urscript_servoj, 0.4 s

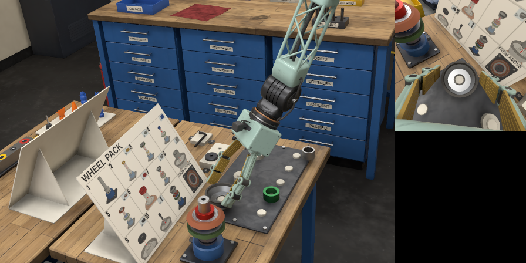R joints -15 42 117 121 21 31, 820 321 59, 40 43 -81, 73 -68 1, 110. Torso joints 145. Camera 239 1397 977, 44 -74 -50, -88 -46 -9
servoj([-0.2640, 0.7317, 2.0464, 2.1035, 0.3641, 0.5370])
rq_move(95)
set_torso([0.145])

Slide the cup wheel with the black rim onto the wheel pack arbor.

servoj([-0.2645, 0.7265, 2.0468, 2.0967, 0.3604, 0.5452])
rq_move(129)
